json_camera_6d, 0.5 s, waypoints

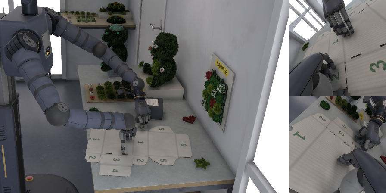R -97 227 1816, -5 88 47, 3 -47 88, 93, tips 15 -9 124, 21 98 127, 4 101 125, -12 102 122, -28 100 104. L -29 157 2002, -4 93 37, -28 -36 89, 31, tips 15 -14 108, 16 -78 108, 6 -43 74, -10 -40 66, -22 -39 60. Base. Camera 1038, 7 -89 -45
{"right": {"position": [-0.097, 0.227, 1.816], "rotation": [-0.998, -0.059, 0.004, 0.032, -0.473, 0.880], "gripper": 0.093, "thumb": [0.015, -0.009, 0.124], "index": [0.021, 0.098, 0.127], "middle": [0.004, 0.101, 0.125], "ring": [-0.012, 0.102, 0.122], "little": [-0.028, 0.100, 0.104]}, "left": {"position": [-0.029, 0.157, 2.002], "rotation": [-0.960, 0.069, -0.270, -0.276, -0.361, 0.891], "gripper": 0.031, "thumb": [0.015, -0.014, 0.108], "index": [0.016, -0.078, 0.108], "middle": [0.006, -0.043, 0.074], "ring": [-0.010, -0.040, 0.066], "little": [-0.022, -0.039, 0.060]}, "base": [0.000, 0.000, 0.000]}

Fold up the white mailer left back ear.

{"right": {"position": [-0.099, 0.245, 1.820], "rotation": [-0.997, -0.076, -0.002, 0.032, -0.435, 0.900], "gripper": 0.092, "thumb": [0.015, -0.006, 0.124], "index": [0.021, 0.102, 0.125], "middle": [0.001, 0.101, 0.128], "ring": [-0.012, 0.103, 0.122], "little": [-0.028, 0.102, 0.104]}, "left": {"position": [-0.027, 0.161, 2.002], "rotation": [-0.960, 0.062, -0.272, -0.275, -0.358, 0.892], "gripper": 0.028, "thumb": [0.016, -0.017, 0.107], "index": [0.016, -0.077, 0.108], "middle": [0.006, -0.043, 0.074], "ring": [-0.010, -0.040, 0.066], "little": [-0.021, -0.039, 0.060]}, "base": [0.000, 0.000, -0.001]}
